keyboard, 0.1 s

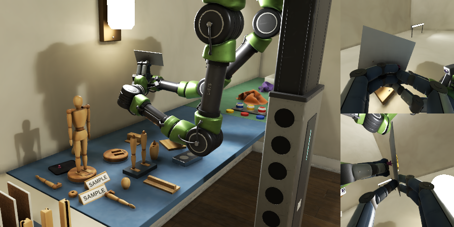R -125 209 1443, -1 -76 -65, 15 -65 75, 0, tips 0 -7 145, 12 8 146, -12 8 146. L -91 214 1422, 20 -67 71, 23 74 63, 0, tips 0 8 130, 12 -7 131, -12 -5 130. Base. Camera 594, 1 29 96, 100 -3 0

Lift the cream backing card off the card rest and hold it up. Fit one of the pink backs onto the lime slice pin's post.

L> a2 s1
